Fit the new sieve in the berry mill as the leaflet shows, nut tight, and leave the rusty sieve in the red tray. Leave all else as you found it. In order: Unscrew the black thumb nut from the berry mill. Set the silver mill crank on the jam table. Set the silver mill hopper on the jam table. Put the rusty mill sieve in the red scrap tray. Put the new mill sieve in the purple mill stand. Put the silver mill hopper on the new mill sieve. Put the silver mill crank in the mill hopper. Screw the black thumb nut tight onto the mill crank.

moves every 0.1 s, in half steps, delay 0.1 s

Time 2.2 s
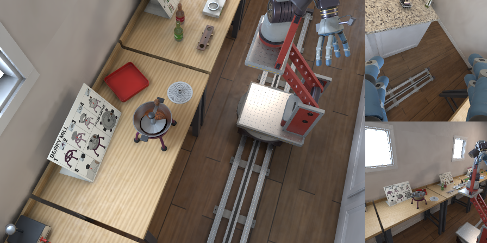C565 R636762436520564426427459445126t518426647i518574647m482574647r482426647e615716576

B500502500
B500512500
B500527500
B500543500
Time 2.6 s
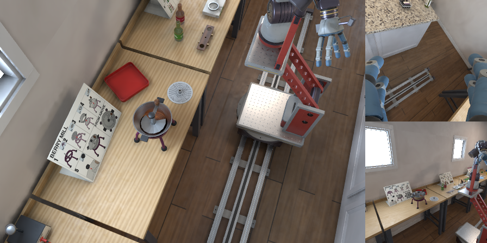C565 R636761434520564426427459445126t518426647i518574647m482574647r482426647e614716575

B500554500
B500561500
B500562500
B501557500
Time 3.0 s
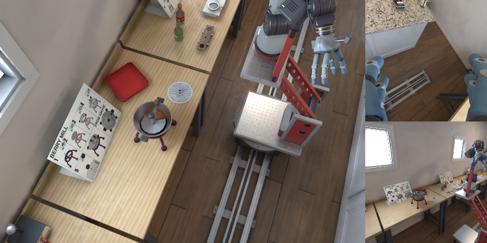C565 R628762413520564426427459445126t518426647i518574647m482574647r482426647e607716557

B501547501
B500534501
B499518500
hold
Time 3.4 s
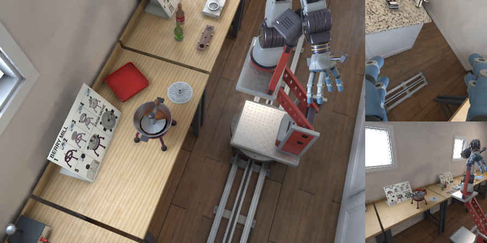C565 R622762396520564426427459445126t518426647i518574647m482574647r482426647e600716538

hold
hold
hold
hold
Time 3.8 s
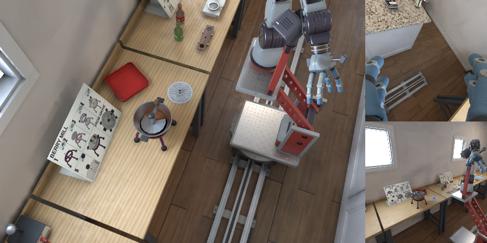C565 R622762396520564426427459445126t518426647i518574647m482574647r482426647e600716537

R499488494498504498500t500501500
R495472487497508493500t500504500i500496500m500496500r500504500
R488452473497514485500t500507500i500493500m500493500r500507500
R478444462499522479500t500509500i500490500m500490500r500510500
R458452452503532476500t500510500i500490500m500490500r500510500
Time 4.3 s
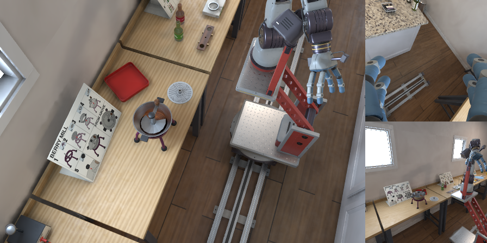C565 R621757393519562424423462449123t518430647i518569647m482569647r482431647e600716536

R436470449508538475500t500508500i500490500m500490500r500510500
R413494448510542474500t500507500i500489500m500489500r500511500
R402510451510544476500t500505500i500489500m500489500r500511500
R397520458511544478500t500506500i500489500m500489500r500511500
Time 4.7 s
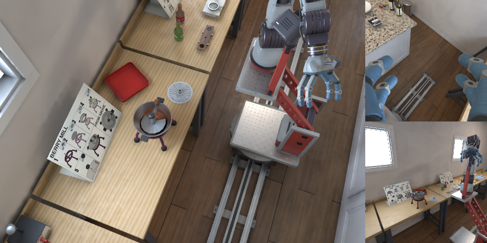C565 R609750384511563423407479469099t518442647i518557647m482557647r482443647e603714527

R395526466513542478500t500506500i500489500m500489500r500511500
R393530474511542478500t500507500i500489500m500489500r500511500
R392536480511544478500t500508500i500489500m500489500r500511500
R392538486511544480500t500509500i500489500m500489500r500511500
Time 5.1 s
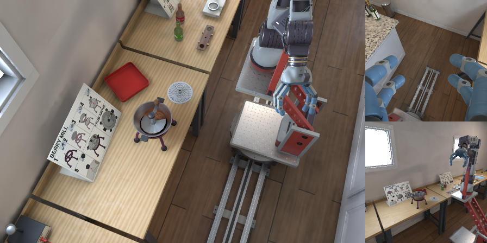C565 R587755377500568427400496496078t518449647i518543647m482543647r482457647e603713517

R391540492511544480500t500509500i500488500m500488500r500512500
R393540501511542480500t500509500i500490500m500490500r500510500
R392542505511542480500t500509500i500495500m500495500r500505500
R393544509511544480500t500510500i500496500m500496500r500504500
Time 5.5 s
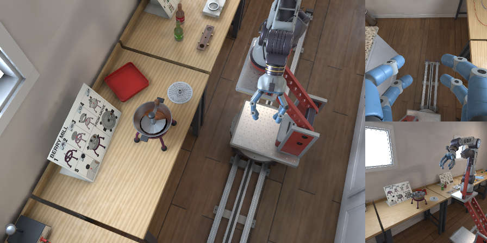C565 R565763376490574434404510526054t518461647i518530647m482530647r482470647e601713508

R395546511508544481500t500505500
R398546514508544481500t500506500
R398550516508542481500t500503499i500496499m500496499r500504499
R399554520508542481500t500507498i500491497m500491497r500509497
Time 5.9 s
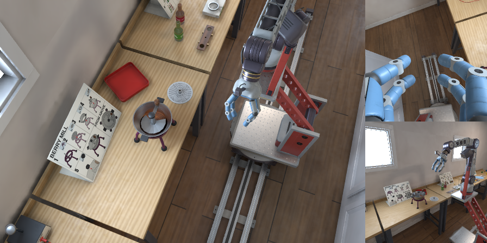C565 R544772379482580442418521554041t518470647i518526647m482526647r482474647e597714500

R402554525508542481500t500502500i500501500m500501500r500499500
R404556528508542481500
R406560528508542481500
R409562533508542481500
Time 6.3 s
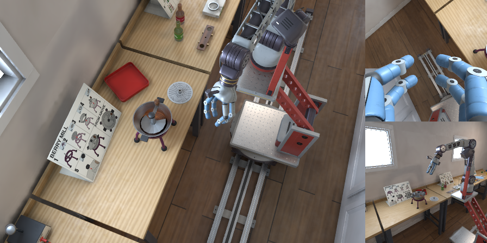C565 R524783385478585453441527576035t518474647i518524646m482524646r482476646e590716492

R410562535508542481500
R411564540508542483500
R413566540508542483500
R417566543508542483500
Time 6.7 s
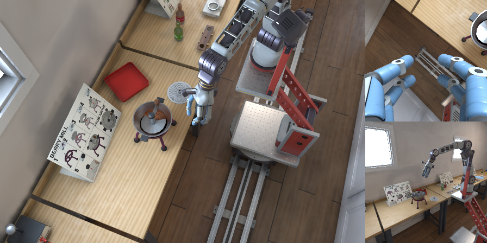C565 R506796392478591464469529591037t518473647i518526647m482526647r482474647e580719486

R418568545508544483500
R422570548508544483500
R425570551508542483500
R427572553508542483500
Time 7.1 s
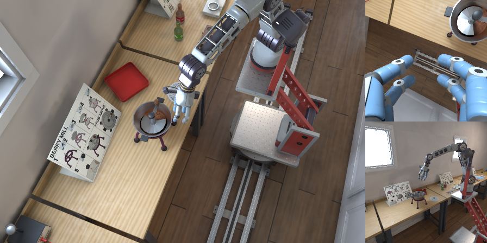C565 R490810402480595475501526597037t518473647i518526647m482526647r482474647e569724480

R430572556507542485500
R432576557507544485500
R435576559507544485500
R439578560509542486500
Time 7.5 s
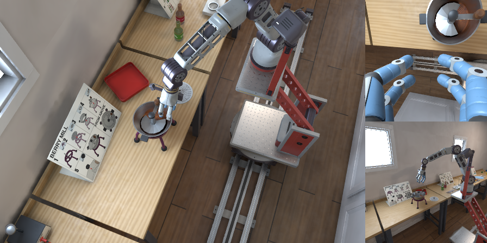C565 R476825414485598484532520593037t518473647i518526647m482526647r482474647e556730477

R443580563509542486500
R445582563509542488500
R451580565509540488500
R461574557509536488500
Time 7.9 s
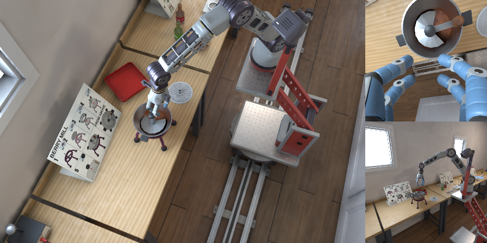C565 R465841427492599493559510580037t518473647i518526647m482526647r482474647e543739476

R466564550507532489500
R476548536506524493500
R486532526503516497500
R493516511
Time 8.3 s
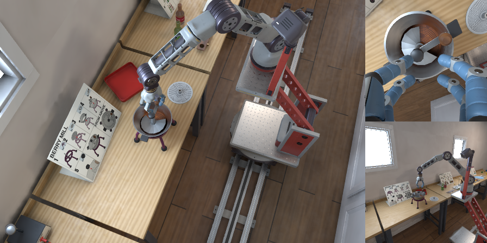C565 R458854437499600499576501565037t518473647i518526647m482526647r482474647e534747476

hold
hold
hold
hold
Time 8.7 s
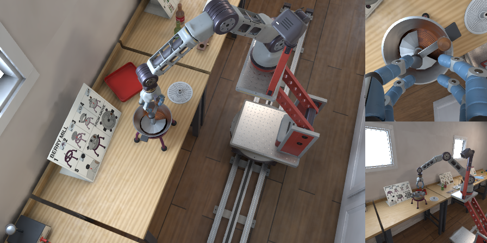C565 R457856439500600500578500563037t518473647i518526647m482526647r482474647e532748476

R498508491t500504500i500496500m500496500r500504500
R492516482502498498500t500504499i500494499m500494499r500506499
R488532471t500513496i500481494m500481494r500519494
R485542468500496500500t500502500i500498500m500498500r500502500
R489552475t500505499i500493498m500493498r500507498
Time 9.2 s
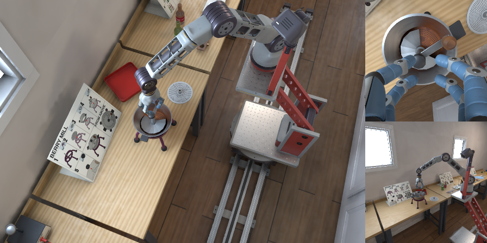C565 R456859436501600501577499563024t518479645i518519645m482519645r482481645e530751474

R493552486t500496502i500508503m500508503r500492503
R499544496t500497501
R498532498i500506502m500506502r500494502
R500516500
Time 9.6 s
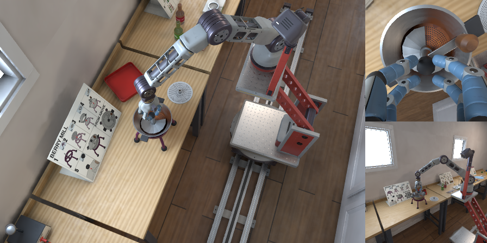C565 R454869432500600500576500564024t518480646i518520646m482520646r482480646e526758471

hold
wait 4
Rt500501500i500498500m500498500r500502500
Rt500505500i500495500m500495500r500505500
Ri500495500m500495500r500505500
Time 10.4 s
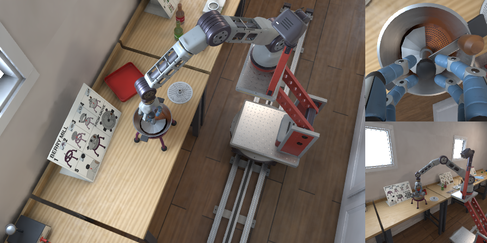C565 R454871432500600500577500564027t518479646i518521647m482521647r482479647e526758470

Rt500505500i500494500m500494500r500506500
Rt500505500i500494500m500494500r500506500
Rt500505500i500494500m500494500r500506500
Rt500501500i500498499m500498499r500502499
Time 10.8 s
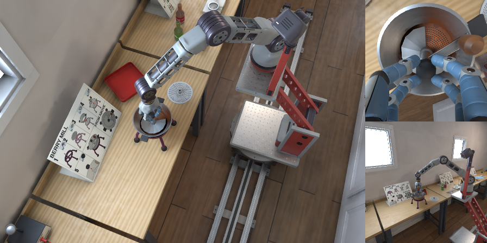C565 R454871432500600500577500564015t518484647i518515647m482515647r482484647e526758470

Rt500504498i500492497m500492497r500508497
Rt500508496i500486494m500486494r500514494
Rt500511495i500483492m500483492r500518492
R500500500500498500500
R500500500500484500500i500485493m500485493r500516493
R500498500500468500500i500486494r500515493
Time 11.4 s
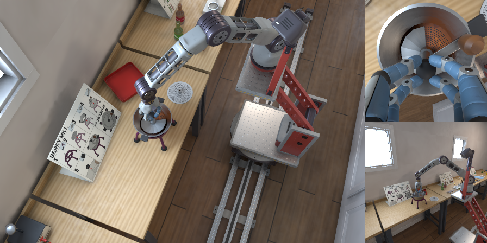C565 R454871432500600500576500565009t519487646i518512646m482512646r482487646e526758470

R500498500500446500500m500486494
R498498500502428500500i500485493
R498498500502408500500
R498498500500394500500
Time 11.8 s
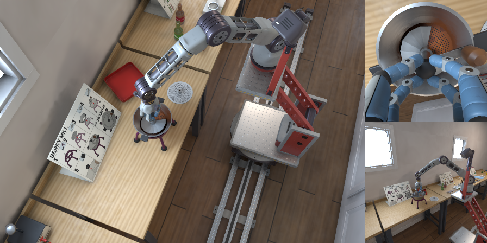C565 R455871432500600500551500586008t520489645i518513646m482509645r482488646e526758470

R498498500500386500500
R498498500500386500500
R498498498500386500500
R498498498500386500500
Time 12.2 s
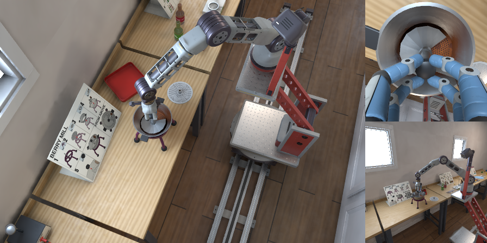C565 R455871433500600501479499598008t520489645i518513646m482510645r482489645e526759470

R498498498500386500500
R500498498500388500500
R500498498500388500500
R500498498500386500500
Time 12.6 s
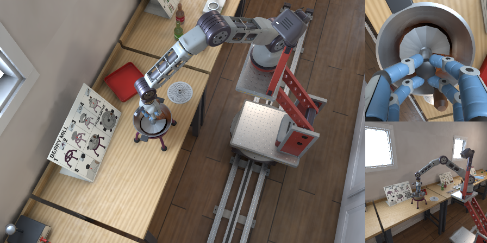C565 R454871433500600500417500555008t520489645i518513646m482510645r482489645e526759470

R500498498500386500500
R500498498500388500500
R502498498500388500500
R502498498502386500500
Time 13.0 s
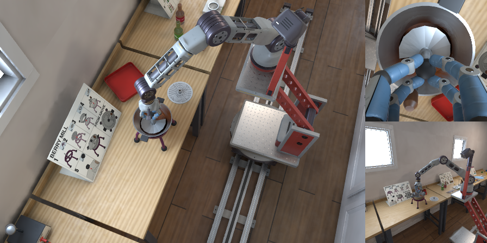C565 R454871433500600500402500481008t520489645i518513646m482510645r482489645e526759471

R502496498502386500500
R502498498502386500500
R502498498500388500500
R502498500500388500500
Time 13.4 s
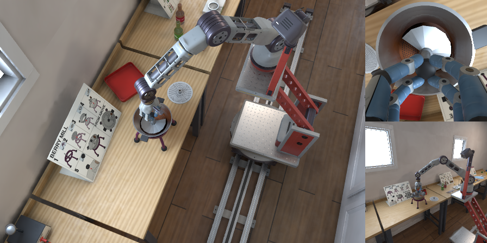C565 R454871432500600500444500417008t520489645i518513646m482510645r482489645e526759470

R502498500502388498500
R502498500502386500500
R502498500502386500500
R502496500500386500500
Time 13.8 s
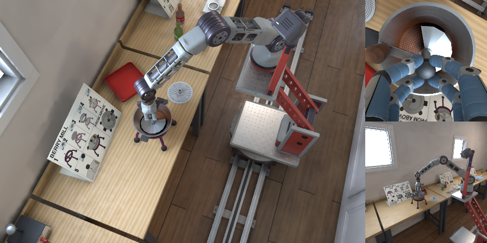C565 R454871432500600500518500402008t520489645i518513646m482510645r482489645e526759470

R502498502500388500500
R502498502500388500500
R500496502502388500500
R500496502502386500500
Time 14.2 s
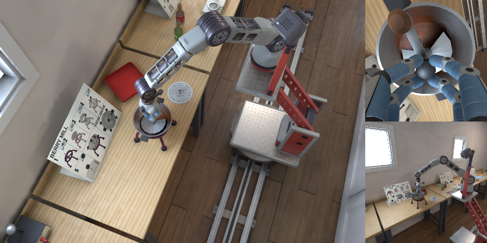C565 R454871432500600500582500442008t520489645i518513646m482510645r482489645e526758470

R500496502500386500500
R500496502500394500500
R500498502500430500500
hold
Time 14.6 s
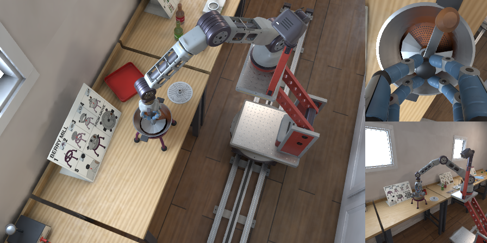C565 R455871432501600500599499515008t520489645i518513646m482510645r482489645e526759470

hold
hold
R498496502500504502500t499504498i500492497m500494497r500507497
R498496502500508500500t500501500i500499500m500499500r500501500
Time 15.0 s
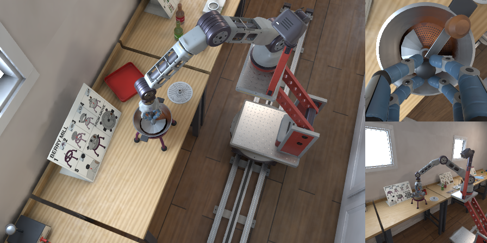C565 R455871432501600500596499528008t520489645i518513646m482510645r482489645e526759470

R498498502500512500500t500499500i500501500m500501500r500499500
R498498502500512500500
R500498502500516500500t500499499i500500499m500500499r500499499
R500498502500522500500t500499500i500501500m500500499r500499500
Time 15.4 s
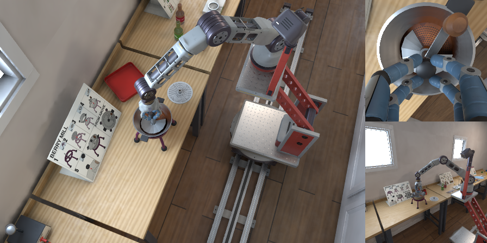C565 R454871432500600500598500522012t520487645i518515646m482512646r482487646e526759470

R500498502500536500500t499495500i500505500m500504500r500495500
R500498502500554500500t498493501i500506500m500508500r500493501
R500500500500584500500t498493501i500507500m500509500r500492501
R500500500500608500500t499497501i500503501m500506501
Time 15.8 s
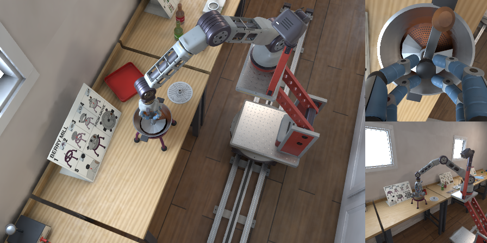C565 R454870433500600500600500493022t519481646i518519646m482518646r482482646e526758470

R500500500500620500500i500500501m500502501r500498501
R500500500500620500500
R500500500500620500500i500499500m500499500r500501500
R500500500500622500500m500499500
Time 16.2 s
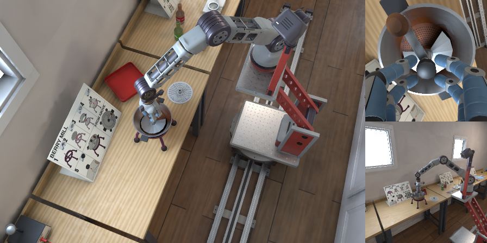C565 R454870432500600501563500423025t519479646i518521647m482521647r482479647e526758470

R500500500498622500500
R500500500498622500500
R500500500500620500500
R500500500500620500500
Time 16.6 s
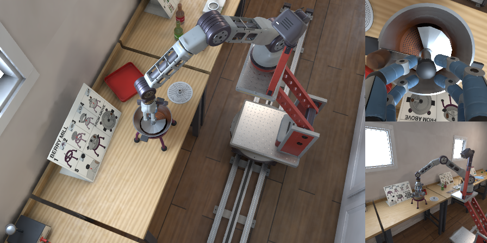C565 R454870432501600500485500401025t519479646i518520647m482521647r482479647e526758471

R500502500500622500500
R500500500500622500500
R500500500500622500500
R500500500500622500500
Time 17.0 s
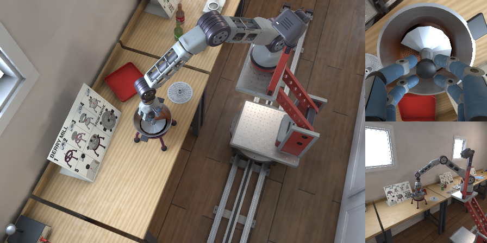C565 R454870432501600501416501445025t519479646i518520647m482521647r482479647e526759470

R500500500498622502500
R500500500500620502500
R500498500500620500500
R500500498498622500500
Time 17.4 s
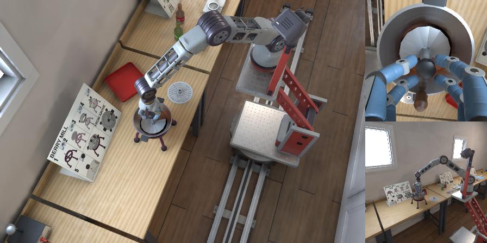C565 R454870432500600501403500525025t519479646i518520647m482521647r482479647e526758470

R500500500498622500500
R502500500500622500500
R500502500500620500500
R500500500500620500500
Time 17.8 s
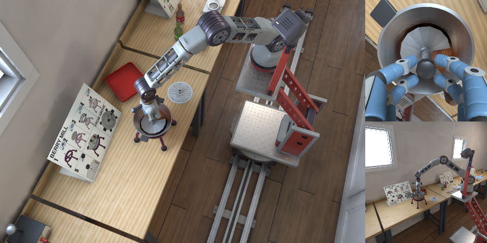C565 R454870432500600500454500589025t519479646i518520647m482521647r482479647e526758470

R500500500500622500500
R500500500500614500500
R500500500500574500500
R500500500500532500500
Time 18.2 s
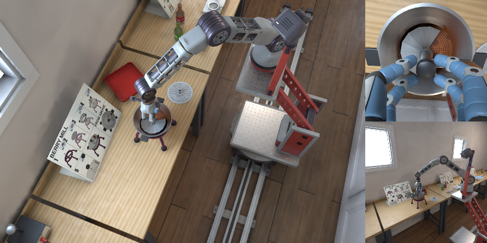C565 R454870432500600501531499595025t519479646i518520647m482521647r482479647e526758470

hold
hold
hold
R500500500500496500500t500503500i500496500m500497500r500504500
R500500500500492500500t500505500i500494500m500495500r500505500
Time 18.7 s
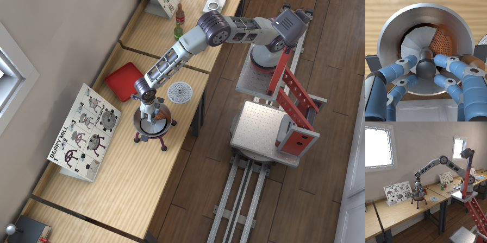C565 R454870432500600501537499593025t519479646i518520647m482521647r482479647e526758470

R500500500500490500500m500495500r500505500
R500500500500488500500t500505500i500494500m500495500r500505500
R500500500500486500500t500505500i500494500m500495500r500505500
R500500500500480500500t500499500i500499500m500495500r500506500
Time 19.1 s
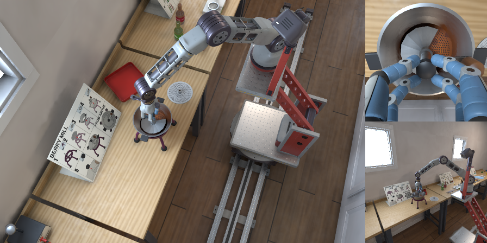C565 R454870432500600501532499595015t519484647i518515647m482516647r482484647e526758470

R500500500500464500500t500502499i500495498m500497499r500504498
R500500500500446500500t500506497i500490495m500493496r500509496
R500500500500422500500t500507497i500488495m500492496r500510495
R500500500500402500500
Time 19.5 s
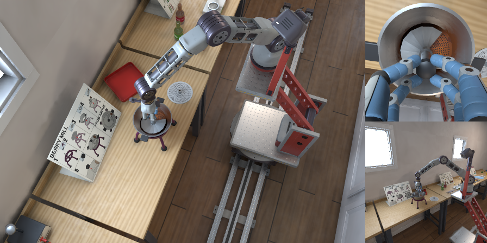C565 R454870432500600501508499600012t519486646i518514647m482513647r482486647e526758470

R500498500500390500500
R500498500500388500500i500489496m500492497
R500498500500388500500t499506498i500488495m500491496r500510496
R500498500500388500500t499507498i500486495m500489496r500512496
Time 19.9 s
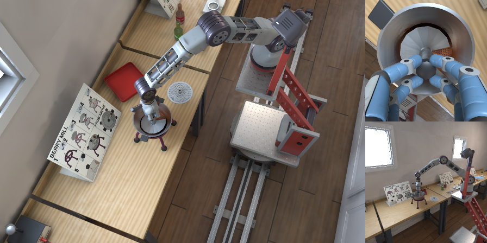C565 R454871432500600500441500581011t519487646i518513647m482513646r482487646e526758470

R500498500500388500500t499508497i500486494r500512495
R500498500500388500500
R500498500500388500500
R500498500502388500500
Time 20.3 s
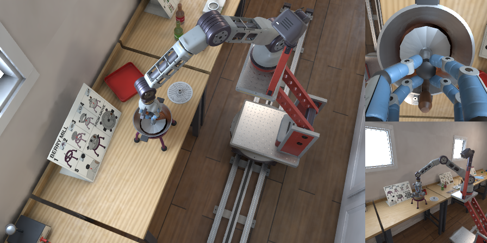C565 R454871432500600500401500517010t519487646i518513646m482512646r482487646e526758471

R500498500502388500500
R500498500500386500500
R500498500500386500500
R500498500500388500500
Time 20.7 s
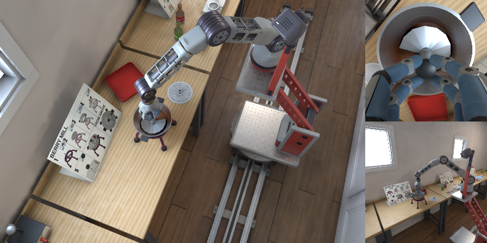C565 R454871432500600500418500443010t519487646i518513646m482512646r482487646e526758470

R500498500502388500500
R500498500502388500500
R500498500500388500500
R500498500500388500500
